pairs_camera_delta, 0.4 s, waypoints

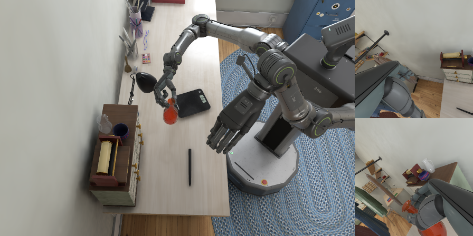R -34 -73 1362, 42 89 -19, -90 37 -24, 18, tips 17 37 148, 29 72 150, 7 73 149, -12 51 67, -26 50 61. L 151 34 872, -3 49 87, 72 -59 36, 114, tips 18 13 147, 25 -124 148, 5 -124 149, -15 -125 145, -33 -123 122. Camera 1549, 3 -49 -87

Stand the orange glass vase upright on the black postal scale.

R: position x=+79 y=-24 z=+157 rotation rx=+0.7 ry=-10.0 rz=-17.7 grip=-15 thumb thumb_x=+4 thumb_y=+20 thumb_z=-6 index index_x=-2 index_y=-12 index_z=-4 middle middle_x=+0 middle_y=-9 middle_z=-4 ring ring_x=+0 ring_y=+0 ring_z=+0 little little_x=+0 little_y=+0 little_z=+0 | L: position x=+0 y=+0 z=+0 rotation rx=+0.0 ry=-0.1 rz=+0.1
